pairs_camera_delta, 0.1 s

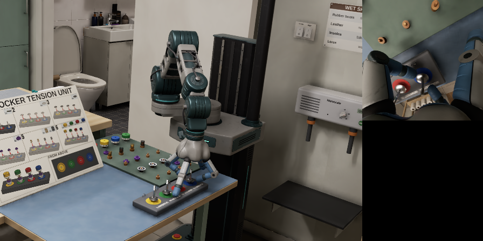R 28 206 1661, -9 95 30, 92 19 -33, 38, tips 0 -28 127, 124 0 139, 0 28 128, -124 0 138. Base. Camera 722, 9 -95 -31

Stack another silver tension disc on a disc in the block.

position x=+1 y=-5 z=-2 grip=+1 thumb thumb_x=+0 thumb_y=+0 thumb_z=+0 index index_x=+1 index_y=+0 index_z=+0 middle middle_x=+0 middle_y=+1 middle_z=+0 ring ring_x=+0 ring_y=+0 ring_z=+0 | base forward=+0 left=+0 turn_left=+0.0
